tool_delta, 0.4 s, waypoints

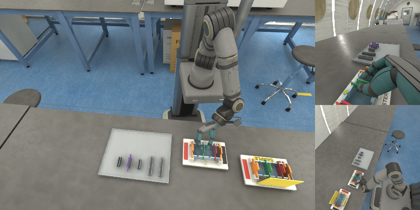R 182 652 256, -7 67 -74, -100 -3 7, 13, tips 13 27 104, 18 52 105, 4 53 105. Camera 1576, -2 81 59, 100 2 0

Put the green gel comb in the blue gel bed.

R529501460500500500501t500500500i500500500m500500500
